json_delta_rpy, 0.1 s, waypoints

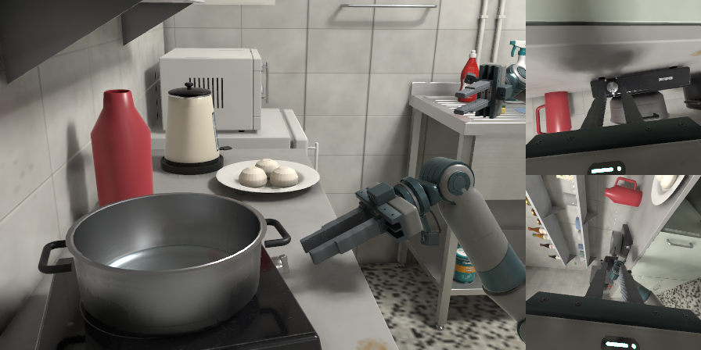R 539 -44 1083, 10 99 -10, -1 -10 -99, 28. L 539 512 910, 49 78 -39, -85 53 1, 32. Camera 95 1126 1287, 64 -70 -31, -74 -67 1

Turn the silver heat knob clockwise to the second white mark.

{"right": {"position": {"x": 0.0, "y": -0.4, "z": -0.1}, "rotation": {"roll": 0.1, "pitch": -0.3, "yaw": -0.1}}, "left": {"position": {"x": 18.7, "y": 25.9, "z": -14.4}, "rotation": {"roll": -0.5, "pitch": -0.3, "yaw": 0.2}, "grip": 0.22}}
